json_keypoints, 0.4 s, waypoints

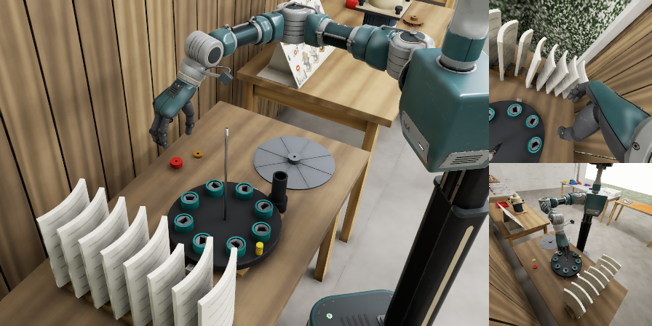R 628 -173 1042, 0 2 -100, 84 55 2, 61, tips 15 8 124, 24 85 125, 6 85 125, -10 40 66, -21 39 60. Base. Camera 667 828 1801, -16 -75 -64, -98 17 4
{"arm": {"points": [627.7, -176.1, 1162.1, 594.2, -195.7, 1041.5, 662.3, -151.0, 1042.8], "thumb": [15.1, 8.3, 124.0], "index": [23.8, 84.8, 125.1], "middle": [6.5, 84.8, 125.1], "ring": [-9.7, 40.1, 66.2], "little": [-21.4, 39.0, 59.6]}, "base": [0.0, 0.0, 0.000]}

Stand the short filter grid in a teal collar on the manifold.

{"arm": {"points": [627.9, -176.0, 1162.0, 594.2, -195.6, 1041.3, 662.5, -150.7, 1042.6], "thumb": [15.2, 7.9, 124.0], "index": [23.8, 85.0, 125.1], "middle": [6.4, 84.9, 125.2], "ring": [-9.7, 40.2, 65.5], "little": [-21.3, 38.9, 59.6]}, "base": [52.6, 99.2, -0.054]}
